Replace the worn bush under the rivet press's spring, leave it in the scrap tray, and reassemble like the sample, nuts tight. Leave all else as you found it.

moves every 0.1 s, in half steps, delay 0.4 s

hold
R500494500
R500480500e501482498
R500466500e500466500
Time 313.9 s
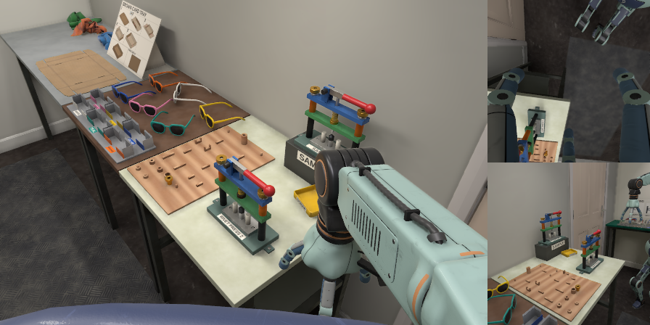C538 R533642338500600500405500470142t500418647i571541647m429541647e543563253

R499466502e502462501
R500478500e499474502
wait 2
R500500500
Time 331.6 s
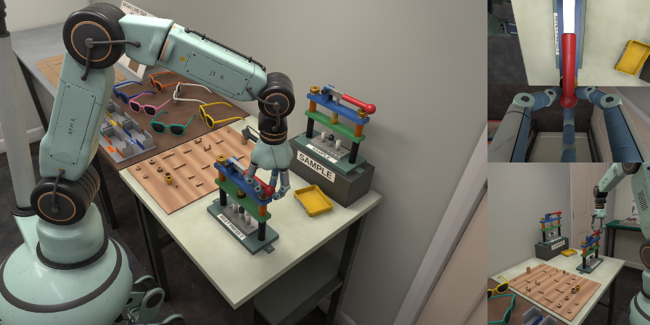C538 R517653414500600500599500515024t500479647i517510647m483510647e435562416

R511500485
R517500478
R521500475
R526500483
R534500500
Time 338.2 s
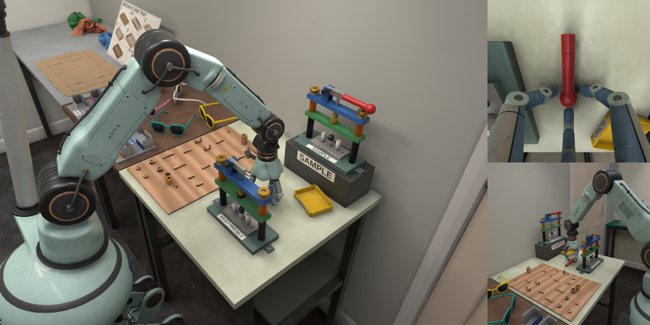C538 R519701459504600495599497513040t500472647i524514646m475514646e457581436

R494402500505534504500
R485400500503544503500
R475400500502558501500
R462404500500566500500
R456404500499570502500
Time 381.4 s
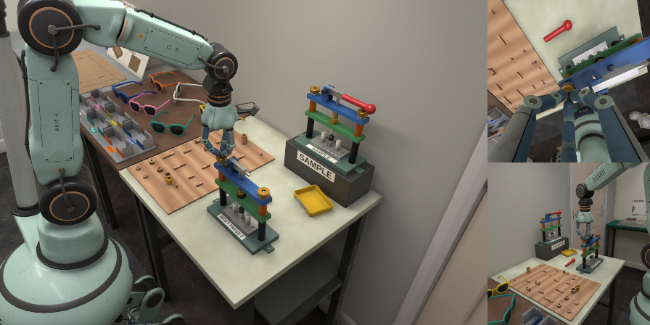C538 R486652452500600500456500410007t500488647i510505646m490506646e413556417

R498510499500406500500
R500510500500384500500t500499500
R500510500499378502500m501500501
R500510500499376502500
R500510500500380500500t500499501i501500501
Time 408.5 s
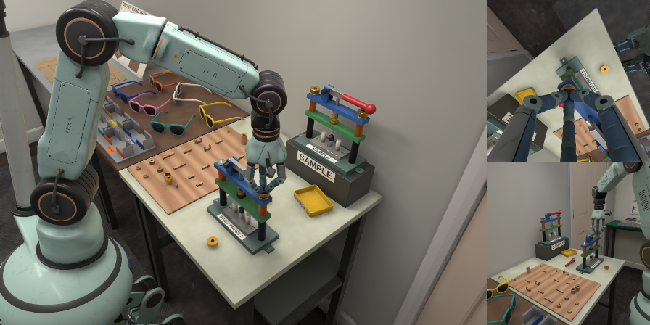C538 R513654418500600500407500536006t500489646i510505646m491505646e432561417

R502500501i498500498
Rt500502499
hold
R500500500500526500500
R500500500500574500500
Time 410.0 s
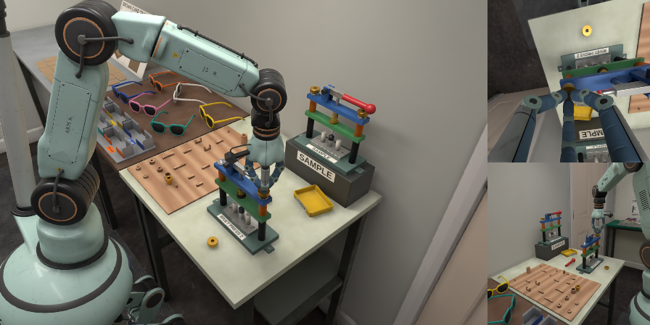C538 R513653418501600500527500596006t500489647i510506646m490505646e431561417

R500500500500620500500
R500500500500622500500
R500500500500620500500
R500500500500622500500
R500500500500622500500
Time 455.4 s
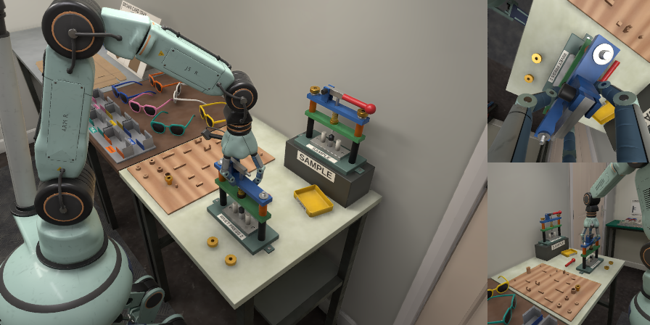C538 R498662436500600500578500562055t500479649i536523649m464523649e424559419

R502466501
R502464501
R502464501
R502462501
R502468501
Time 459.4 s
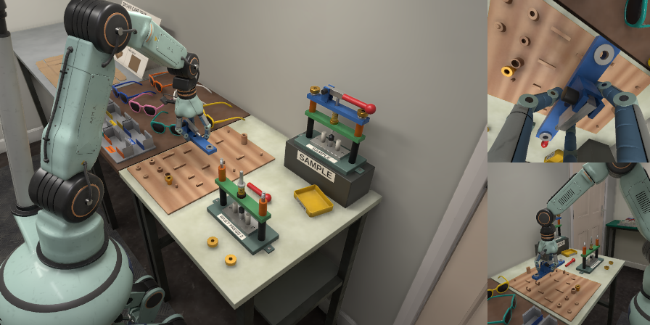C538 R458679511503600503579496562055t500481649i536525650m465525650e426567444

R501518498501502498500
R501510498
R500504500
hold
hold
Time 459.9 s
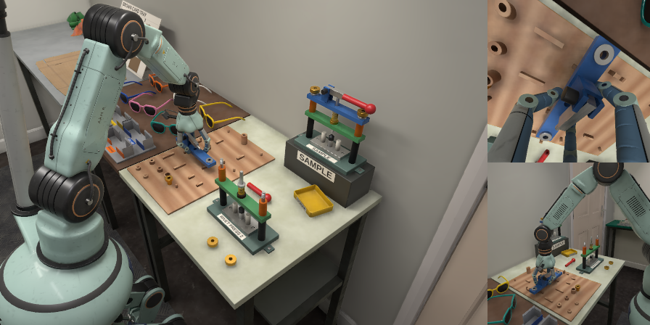C538 R457695514503600503579496561055t500481649i536525650m465525650e430573453

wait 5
R498496499
R498500499
R498502499
R498502499
R499502497503498499500
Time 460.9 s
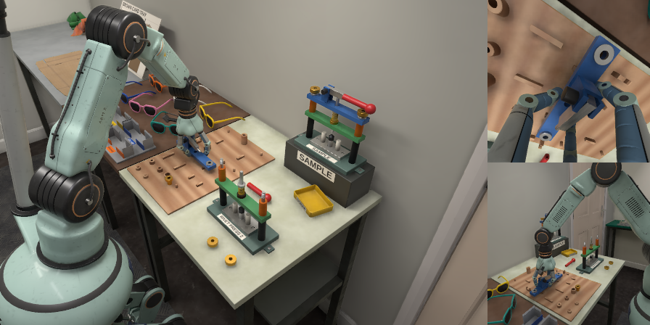C538 R457697514503600503579495561055t500481649i536525650m465525650e430574454

R499502497
R496502499
R496504499
R500496500
hold
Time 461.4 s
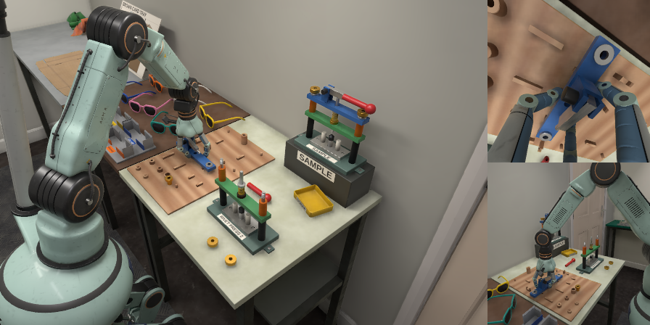C538 R456698514504600504579495561055t500481649i536525650m465525650e430574455

R502496501
hold
hold
hold
R500500500t500514494i494492499m507492499
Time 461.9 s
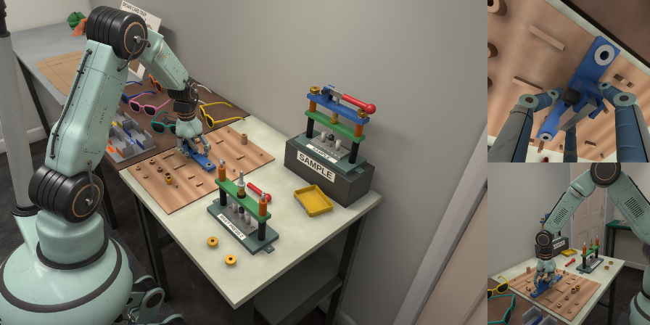C538 R456699514504600504579494562055t500482649i536525650m465526650e430574455

Rt500505498i498497500m502497500
Rt500499500i501500500m499500500
Rt500497500i503501500m497501500
Rt500495499i505502499m495502499
Rt500475497i513504497m487504497
Rt500471498i515505497m484504497
Rt500480499i508501498m491501498
Ri499497499m501497499
Rt500499500i493495500m507495500
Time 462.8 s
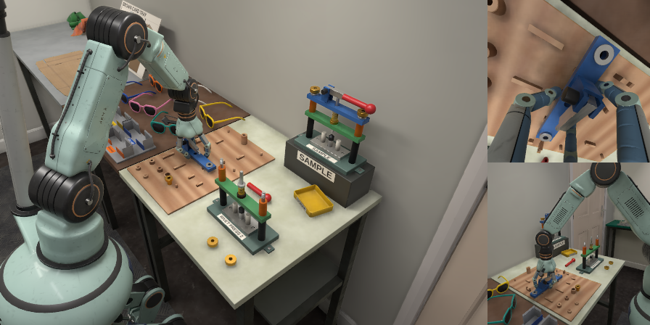C538 R456699514504600504579494562064t500476648i540528649m461528649e430574455

R502498501i492495500m508495500
R503496503m506496500
R505492504i495497500m505496500
R503480503497500501500t500501500m504497500
R502466501i499499500m501499500
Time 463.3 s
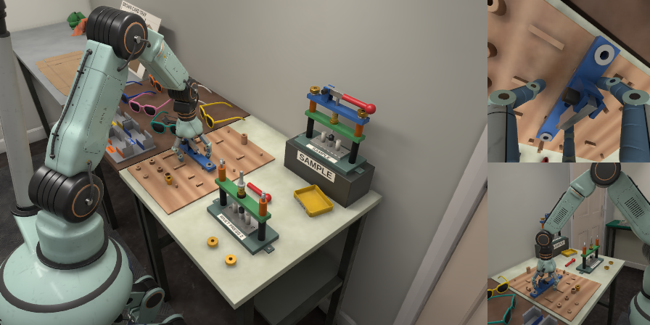C538 R457698514504600504579494562086t500452647i546527647m455527647e430574455

R500444500497500503500
R503424497496500505500
R513414479496494505500
R523418455497488503500
R533426435497484501500
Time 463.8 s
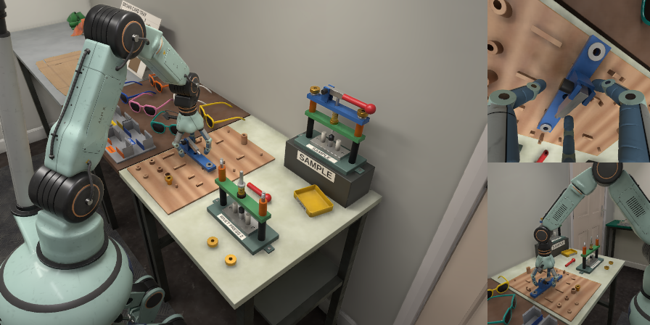C538 R457691514503600503579496562079t500452647i541524647m459524647e429572452

R540432422498482499500
R543436417498480499500
R543438417498480499500
R543436417498480499500
R542438417498480499500
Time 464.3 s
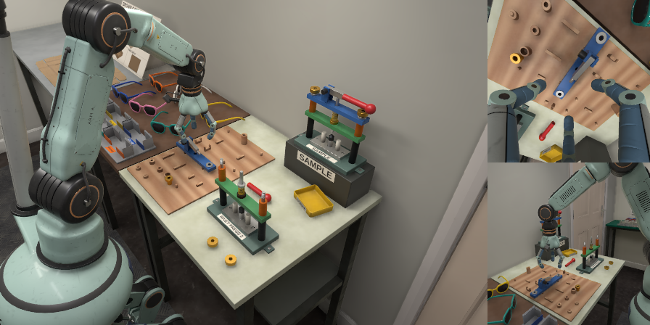C538 R463671503500600501572499569079t500453647i541524647m459524647e426565440

R544444415498480499500
R548452410498480499500
R552470405498482499500
R554488404498486499500
R557498403498488499500
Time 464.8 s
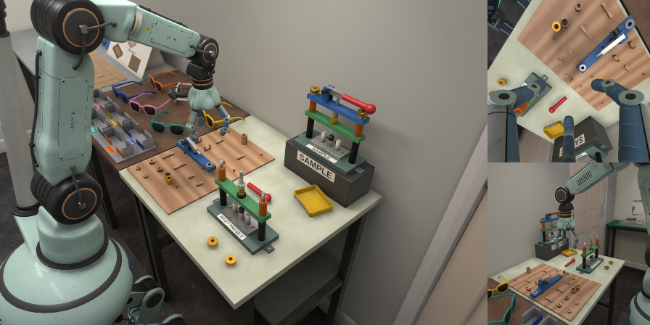C538 R474654481501600501558499581079t500453647i541524647m459524647e419558424

R554502404498488499500
R553504408496488499500
R548504417496490499500
R537504438498492499500
R525502454498494499500
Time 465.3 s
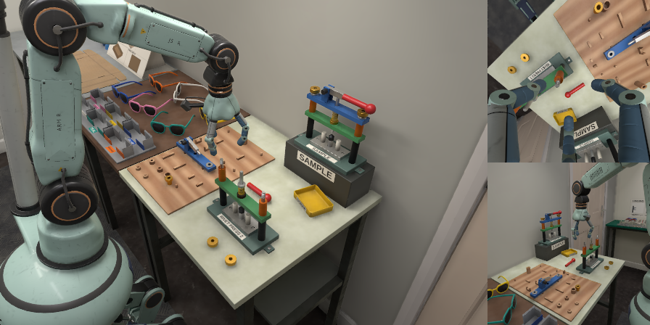C538 R488648455500600502546498589079t500453647i541524647m459524647e414556418

R516502469498496499500
R512502481
R508500488
R504500493500498500500
R503500497
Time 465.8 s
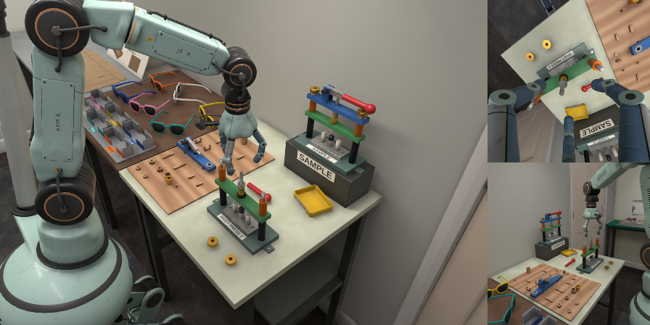C538 R498649437500600500538499592079t500453647i541524647m459524647e418557418

hold
hold
hold
R500508500t500512500i490494500m510494500
R500516500
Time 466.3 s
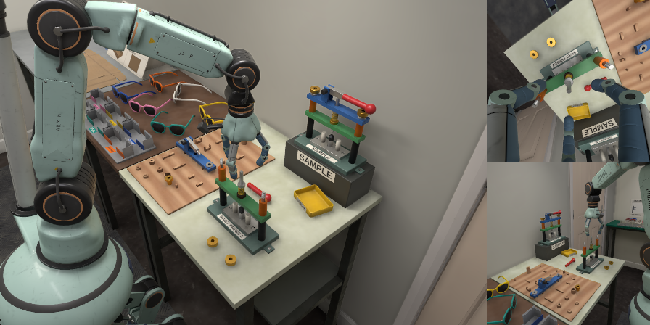C538 R499649435500600500537499593079t500453647i541524647m459524647e419557418

R500522500t500512500i489494500m511494500
R500524500t500513500i489494500m511494500
R500526500t500511500i489494500m511494500
R498526499t500509497i488493496m512493496
R500526500t500503499i496497499m504497499
R500526500t500510497i489494495m511494495
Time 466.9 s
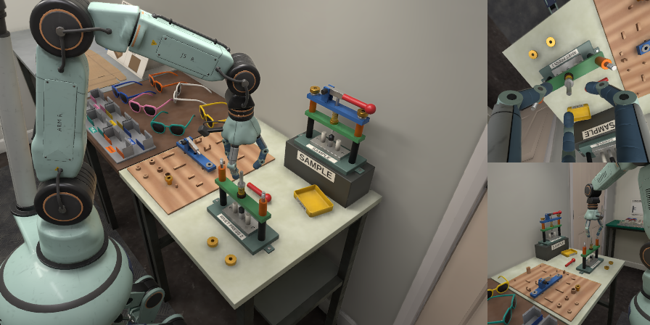C538 R499653435500600500537500593054t500466647i531518647m470518647e420558418

R500526500t500499502i501501502m499501502
R500524500t500505499i493496498m507496498
R500526500t500495502i505503503m495503503
R500526500
R500526500t500496501i505503502
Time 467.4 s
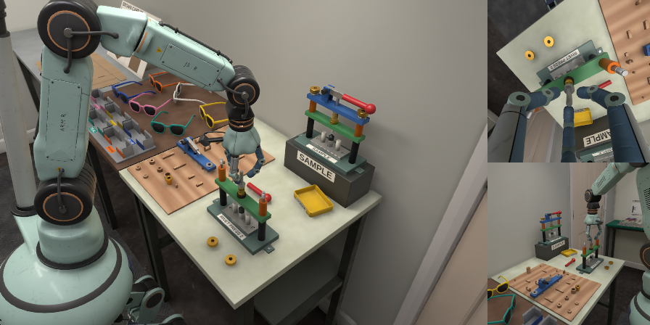C538 R499660435500600500537500593022t500480645i517509644m484509644e423558419

R500526500
R500522500
R500518500
R500514500
R500512500
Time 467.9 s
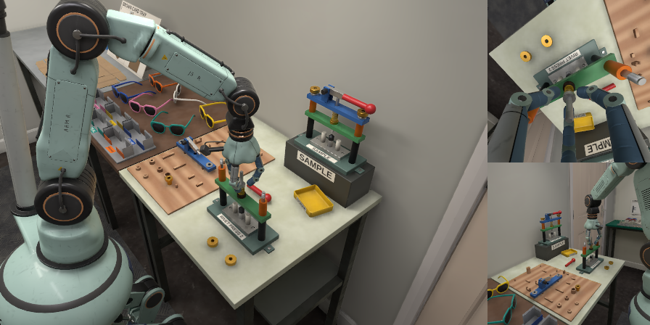C538 R499667435500600500537500593031t500476647i520512647m480512647e427559420

hold
hold
hold
Rt500505500i495497500m505497500
hold
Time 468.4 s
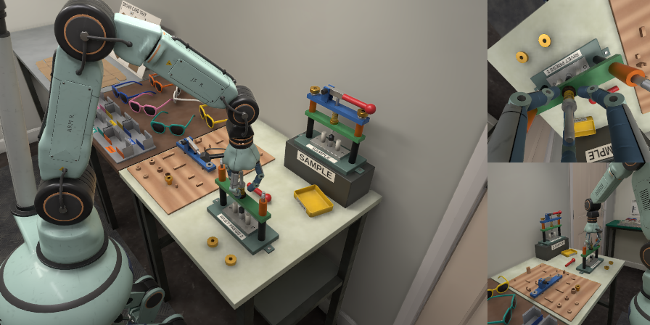C538 R499671435500600500537500593032t500476647i521512647m479512647e428560420

Rt500505500i495497500m505497500
Rt500505500i495497499m505497499
Rt500505500i495497499m505497499
Rt500505500i495497500m505497500
Rt500505500i500500501m500499500
Rt500503498i496498497m504498497
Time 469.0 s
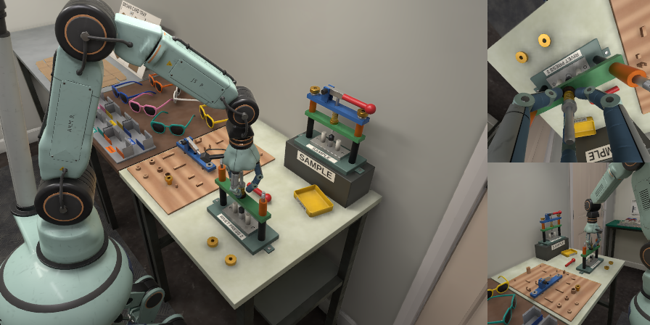C538 R500671435500600500537500593022t500481647i516510647m484510647e428560420

Rt500507495i489494493m511494493
Rt500511494i484490490m517490490
R500496500t500512494
R500492500i484491491m516492491
R500484500i484492491m515492491
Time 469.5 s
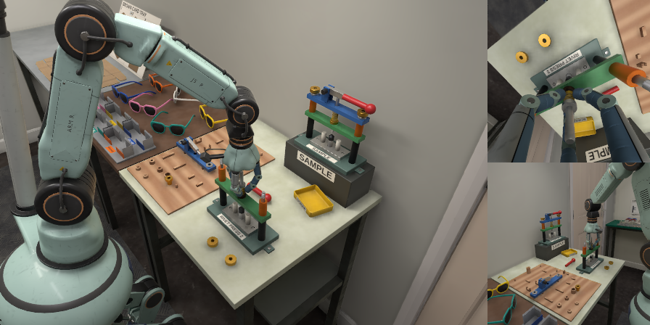C538 R499671435500600500537500593014t500486647i514508647m486508647e428560420

R500476500
R500468500
R499460502
R499450502
R500442500
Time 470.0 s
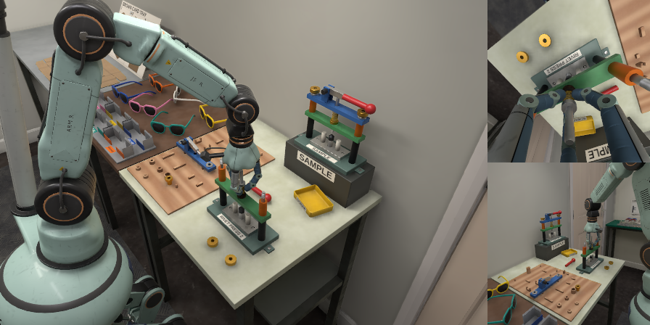C538 R500669435500600500537500593012t500486646i513507646m488507646e427560420

R503448516
R509468545
R515486570
R520496588
R518502594
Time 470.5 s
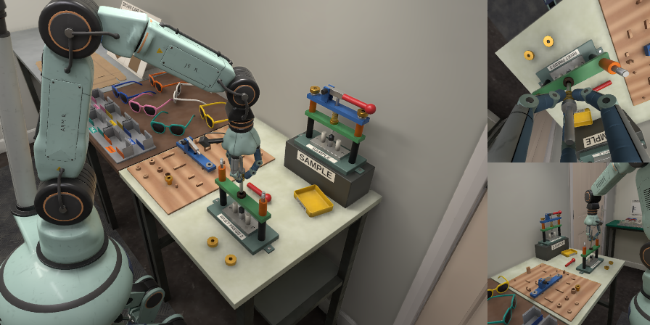C538 R499657435501600500537499593012t500486646i512507646m488507646e422558419

R514506599
R507512597
R502516599
R499518601m516493491
R497518600
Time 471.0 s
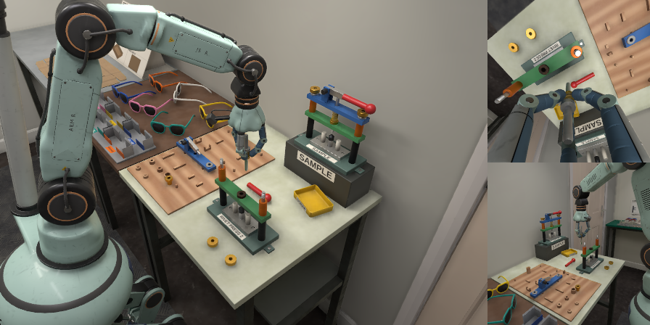C538 R503653454500600500537500593012t500486646i512507646m488507646e428560423

R497518600
R498518598
R498518598
R496518597
R496520597
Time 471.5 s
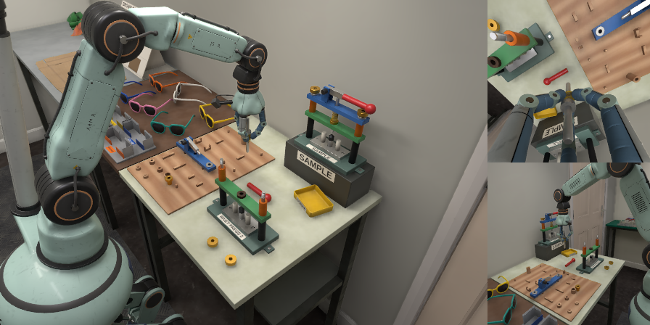C538 R504658483500600500537500593012t500486646i513507646m488507646e438568436

R496524591
R496528585
R497532575
R496532566
R496530558
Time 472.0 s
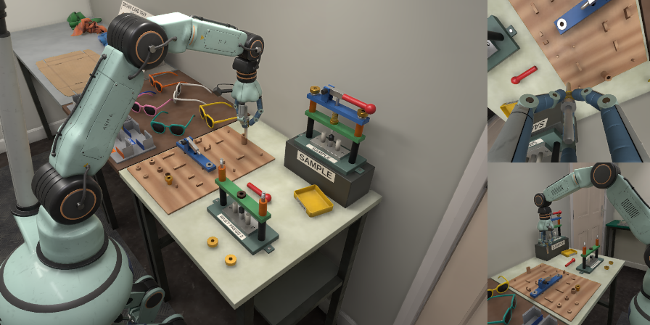C538 R503663510500600500537500593012t500486646i513507646m488507646e445580451

R497526547
R498524539
R498518531
R499512523
R500508515
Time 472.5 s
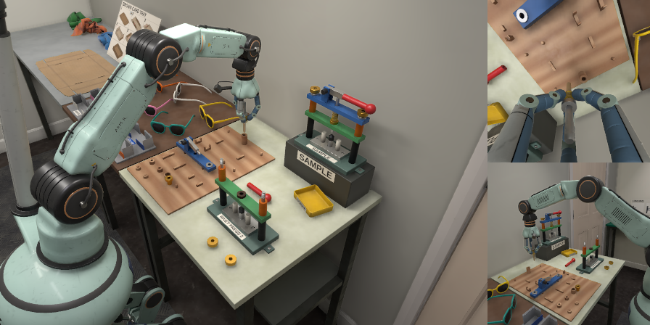C538 R502670527500600500537500593012t500486646i513507646m488507646e448590461

R499506510
R500502506
hold
R500500500
Ri483492490
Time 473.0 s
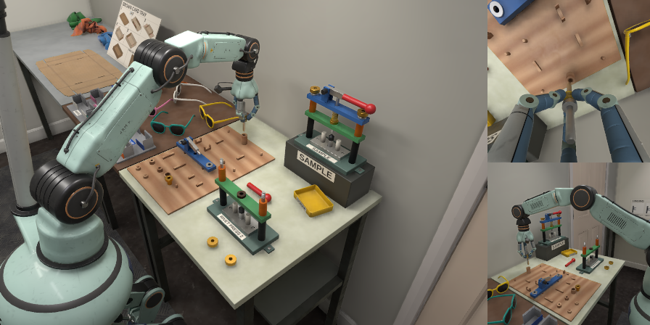C538 R501675535500600500537500593012t500486646i513507646m488507646e449598467

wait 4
R500502500
R501506498
R501510496501500498500
R501510496
R501510498
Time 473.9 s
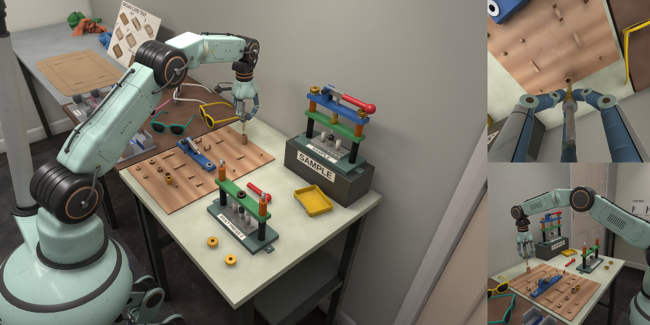C538 R501676536500600501537499593012t500486646i512507646m488507646e449598467

R500510500
R500510500
R500510500
R500510500
R500510500
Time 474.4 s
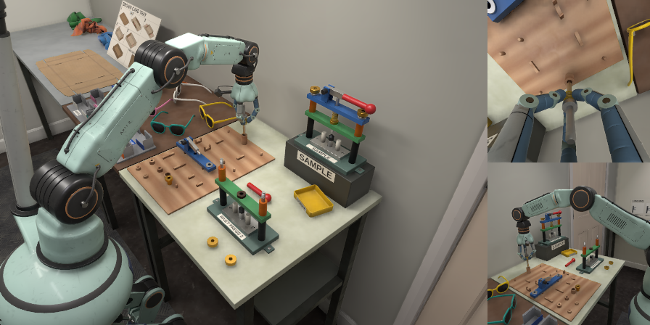C538 R502679535501600501537499593012t500486646i512507646m488507646e449598467

R500510500
R500512500
R500512500
R500510500
R500510500
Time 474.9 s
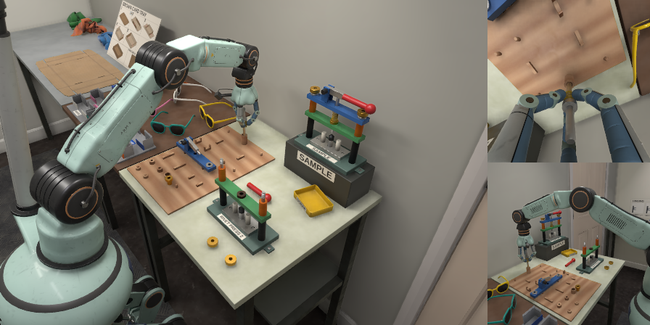C538 R502681535501600501537499593012t500486646i512507646m488507646e450599467

R500510500
R500510500
R500510500
R500510500
R500510500
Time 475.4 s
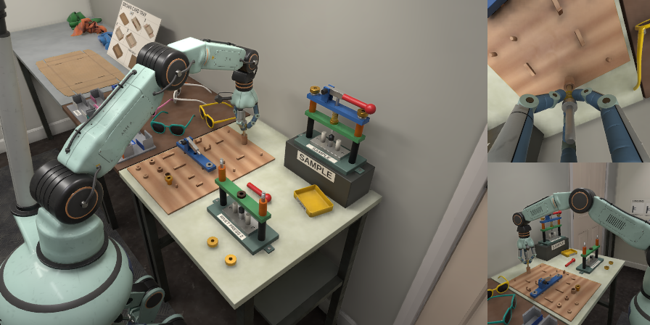C538 R502685535501600501537499593012t500486646i512507646m488507646e450600468

R500510500
R500510500
R501510498
R499510497
R498510499
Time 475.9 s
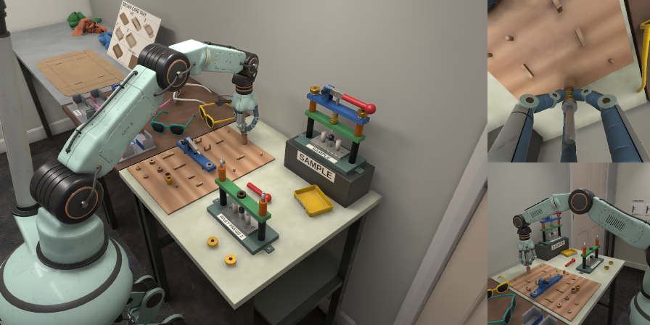C538 R502687535501600501537499593012t500486646i512507646m488507646e450601468

R499512502
R500510500
R500498500m515494492
hold
hold
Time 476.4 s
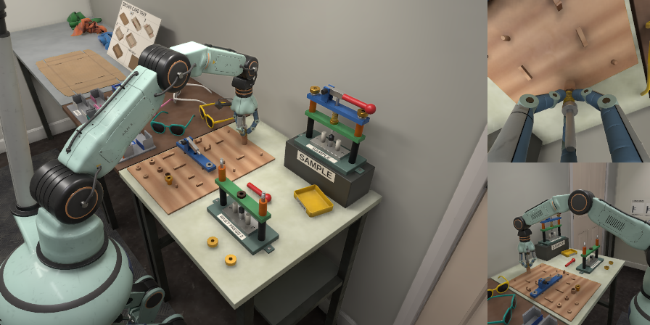C538 R502690535501600501537499593012t500486646i512507646m488507646e451601468

hold
hold
hold
R500502500t500509496i487493493m513494494
Rt500503499i495497498m505498498
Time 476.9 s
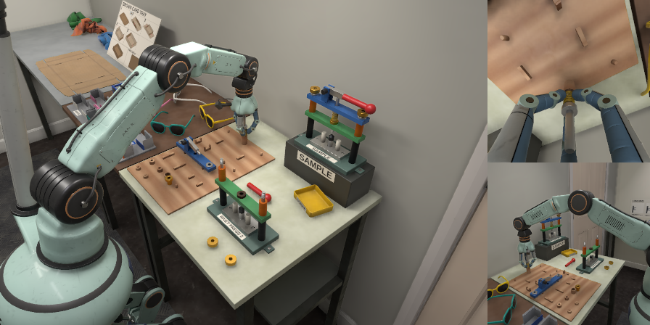C538 R502690535501600501537499593012t500487646i512507646m488507646e451601469

R500500500t500499500i501500500m499500500
Rt500497500i502501500m498501500
Rt500495500i504502500m496502500
Rt500489500i509506500m490506500
Rt500491500i508505500m491505500
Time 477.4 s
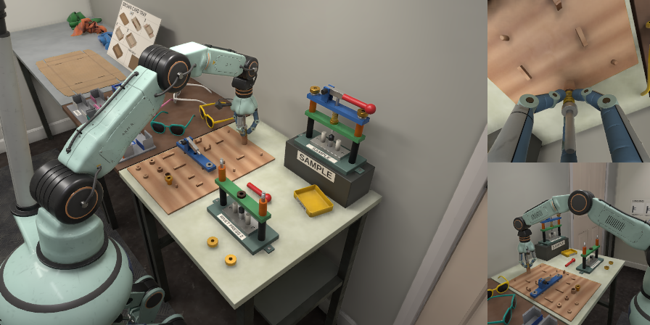C538 R502690535501600501537499593013t500486646i513507646m488508646e451601469

Rm494503500
Rm498501500
hold
R500498500
R500494500
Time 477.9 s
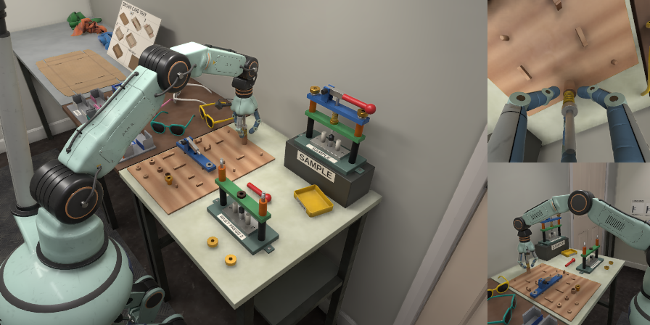C538 R502690535501600501537499593034t500475646i521512646m478513646e451602469

R500488500
R500478500
R500466500
R500448500
R500434500
R500436500
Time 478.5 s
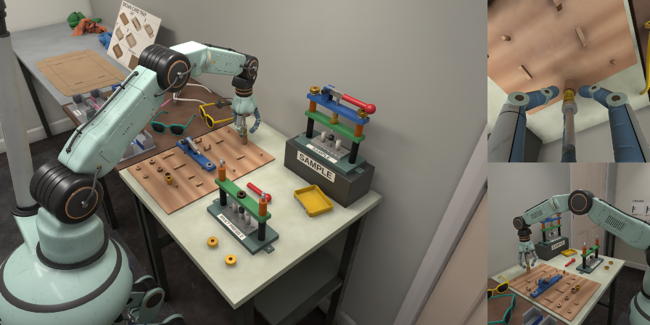C538 R502688535501600501537499593036t500474646i523513646m477513646e450601468

R500446500
R500460500
R500472500
R500486500
hold
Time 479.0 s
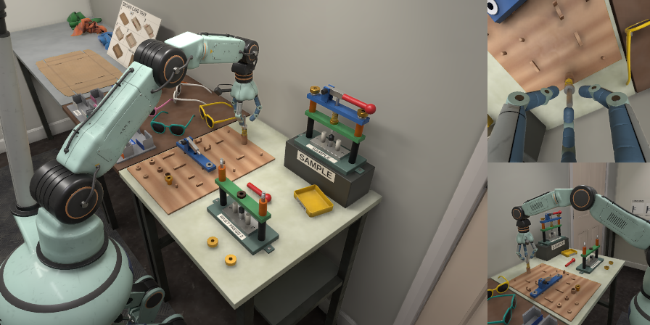C538 R502675535501600501537499593036t500474646i523513646m477513646e449597466

hold
hold
Rt500498501i502501501m498501501
Rt500485505i512507504m488507504
Rt500467506i529517505m471517505
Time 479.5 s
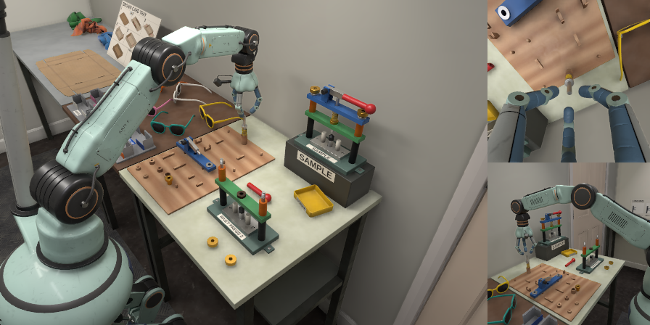C538 R502668535501600501537499593036t500474646i523513646m477513646e448596466

Rt500457501i540523500m460523500
Rt500463496i536520496m464521496
Rt500475494
hold
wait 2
Rt500501500
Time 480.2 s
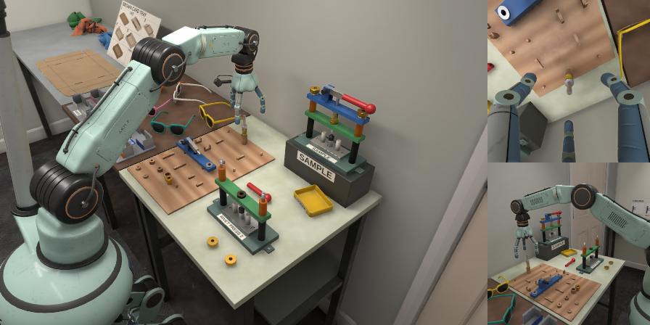C538 R502669535501600501537499593134t500425649i565538649m435538649e448596466

R500498494502502501500t500512501i491495500m509495500
R499494483502504501500t500514501i490495500m510494500
R498488468500506500500t500511500i491495499m509495499
R496482453500508500500t500506499i491495499m508495499
R494474433500512500500t500505499i491495499m509495499
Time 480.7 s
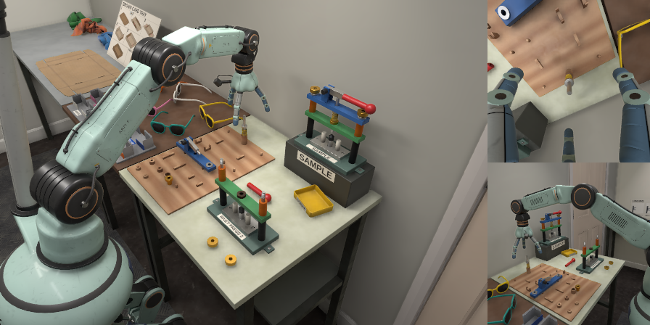C538 R502669535501600501537499593142t500417646i571540647m429541647e448596466

R494468414499516502500t500505500i490494500m510494500
R492464401499520502500t500506500i489494500m510494500
R491462396497520501500t500507500i489494500m511494500
R492462394498520499500t500508500i489494500m510494500
R494462395497520501500t500508500i489494496m510494497
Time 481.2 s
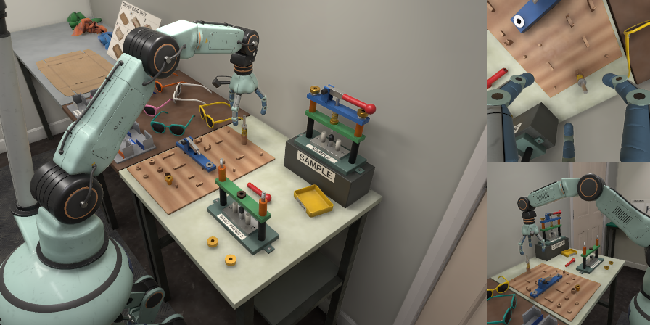C538 R501664522501600502545498589110t500435647i554531646m446531647e445582454

R494462393499520502500t500508500i490494492m510494493
R495468391499520502500t500509500i488493487m511494488
R498478390497516501500t500510498i490494490m511494489
R500490389497514501500t500512493i491495494m510494493
R504498390498512499500t500512489i497498498m503498497
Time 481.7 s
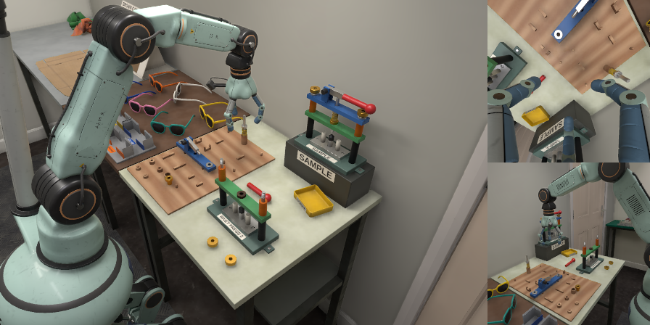C538 R499655497501600502559498581081t500445647i539523645m460523646e437569439

R504502390498510499500t500512488i497498499m503498499
R503504387497510501500t500510493i499499500m502499500
R505506388498510499500t500507498i498499499m502499499
R505518399498508499500t500503502i489494495m511494495
R502542421498506499500t500496501i500500501m501500500
